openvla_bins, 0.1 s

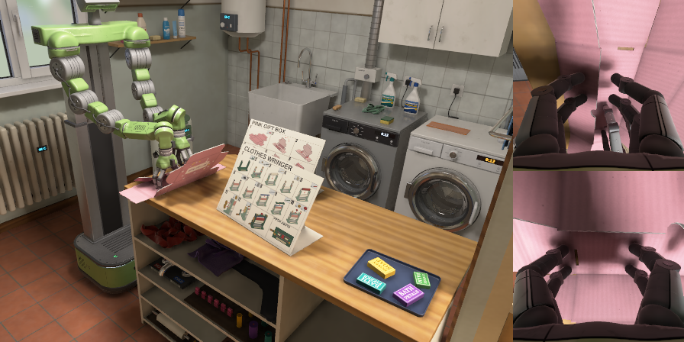R -407 59 1879, -1 91 42, 63 -32 71, 87, tips 19 -51 147, 18 52 147, -18 51 146, -18 -53 147. L -358 -23 1983, 8 96 28, 76 13 -63, 37, tips 18 25 147, 18 -28 147, -18 -26 146, -18 25 147. Base. Camera 1739, 4 -90 -43

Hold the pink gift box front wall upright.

129 128 128 128 128 128 174 128 128 128 128 128 128 128 127 128 128 127 128 125 122 128 128 128 130 40 128 128 128 128 129 128 128 129 128 128 128 128 128 128 128
